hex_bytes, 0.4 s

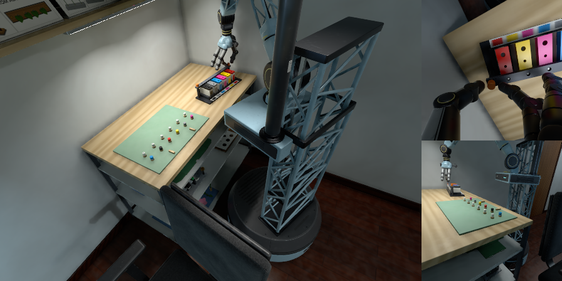R 56 666 1413, 1 100 1, -85 2 -52, 28, tips 0 -27 176, 30 109 169, 0 24 178, -30 109 169. Base. Camera 1606, -7 70 71, 100 9 0

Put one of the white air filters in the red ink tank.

82D85A74F7FF7FF77ED7B80082F8018008747AC8007DA8008008657AC800800800
